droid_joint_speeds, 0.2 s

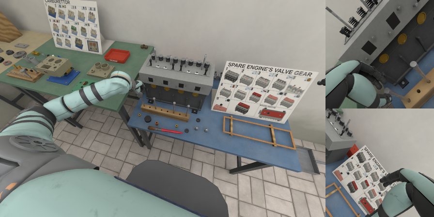R joints 77 102 -61 121 107 -67 51, 456 -327 1118, 0 0 -100, 98 21 0, 81, tips 13 -10 103, 18 89 104, 3 90 105. L joints 22 59 -29 115 56 -81 73, 471 300 870, 0 -1 -100, -100 -5 0, 19, tips 13 -24 104, 20 -55 105, 5 -55 105. Torso joints 275. Base. Head 20 52. Camera 109 25 1390, 50 21 -84, 34 -94 -3

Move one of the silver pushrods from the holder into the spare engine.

[0.00, 0.00, 0.00, 0.00, 0.00, 0.00, 0.00, 0.00, 0.000, 0.000, 0.000, 0.000, 0.000, 0.000, 0.000, 0.000, 0.000, -0.13, -0.16, -0.10, -0.15, -0.38, 0.17, -0.04, 0.76, 0.000, 0.000, 0.000, 0.000, 0.000, 0.000, 0.000, 0.000, 0.000, 0.000, 0.000, 0.000, 0.00, 0.00, 0.00]
